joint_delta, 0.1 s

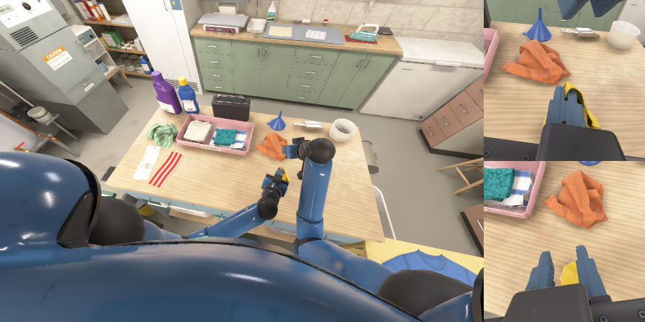R joints -12 11 130 7 -104 -6, 528 -94 299, 56 23 -80, 38 -92 -1, 30. L joints -54 -6 113 -48 -56 50, 468 -79 210, 91 -19 -38, -21 -98 0, 2. Torso joints 839. Base. Camera 98 15 850, 52 11 -85, 21 -98 0

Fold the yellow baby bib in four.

L500500500500500500498 B500500500
